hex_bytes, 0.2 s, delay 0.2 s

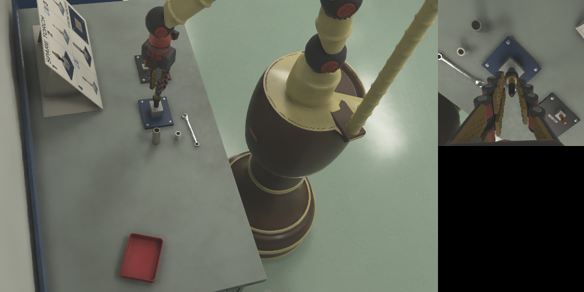R -16 1273 1013, 0 100 0, -88 0 47, 18. Base. Camera 1432, 12 84 53, 99 -14 0

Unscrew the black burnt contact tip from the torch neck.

7FF8267FE7F87EBDA3DCB800800800
